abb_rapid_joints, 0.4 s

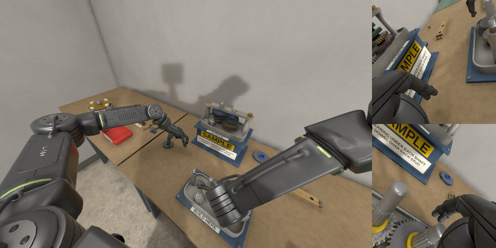R joints 120 0 -127 133 70 -77 157, 359 -28 104, 0 0 -100, 92 -40 0, 78, tips 13 -7 104, 20 84 105, 6 84 105, -9 36 48, -18 35 43. L joints 85 63 -96 94 118 -54 -42, 506 240 113, -13 -7 -99, -44 90 -1, 70, tips 12 2 104, 20 -79 107, 5 -81 105, -9 -34 55, -18 -33 50. Torso joints 774. Base. Camera 133 36 577, 72 30 -62, 39 -92 0
T_ROB_R: MoveAbsJ [119.9,0.3,-127.5,133.3,69.8,-76.6,157.1], vmax, fine, tool0;
T_ROB_R: g_MoveTo 78.2;
T_ROB_R: Set_thumb [13.0,-6.9,104.4];
T_ROB_R: Set_index [20.1,84.1,105.1];
T_ROB_R: Set_middle [5.9,83.6,105.3];
T_ROB_R: Set_ring [-8.6,35.7,47.6];
T_ROB_R: Set_little [-18.4,34.9,42.9];
T_ROB_L: MoveAbsJ [85.5,62.7,-96.0,94.2,118.1,-54.5,-41.7], vmax, fine, tool0;
T_ROB_L: g_MoveTo 70.0;
T_ROB_L: Set_thumb [12.5,2.3,104.3];
T_ROB_L: Set_index [19.8,-79.2,107.1];
T_ROB_L: Set_middle [5.1,-81.2,105.0];
T_ROB_L: Set_ring [-8.7,-33.9,55.1];
T_ROB_L: Set_little [-18.3,-32.9,49.6];
Set_torso [774.4];
Set_base [0.0,0.0,0.0];

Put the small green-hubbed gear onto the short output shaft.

T_ROB_R: MoveAbsJ [128.1,17.1,-131.4,132.0,68.2,-68.8,134.7], vmax, fine, tool0;
T_ROB_R: g_MoveTo 79.2;
T_ROB_R: Set_thumb [13.0,-6.5,104.2];
T_ROB_R: Set_index [20.0,85.4,105.1];
T_ROB_R: Set_middle [5.0,86.0,105.4];
T_ROB_R: Set_ring [-8.5,34.5,53.6];
T_ROB_R: Set_little [-17.3,31.8,48.7];
T_ROB_L: MoveAbsJ [79.1,61.5,-93.8,77.0,118.9,-50.8,-54.3], vmax, fine, tool0;
T_ROB_L: g_MoveTo 69.6;
T_ROB_L: Set_thumb [12.5,2.8,104.3];
T_ROB_L: Set_index [19.8,-83.0,105.0];
T_ROB_L: Set_middle [5.1,-80.2,105.0];
T_ROB_L: Set_ring [-8.7,-33.8,56.1];
T_ROB_L: Set_little [-17.9,-33.0,49.1];
Set_base [-0.2,-0.1,0.0];
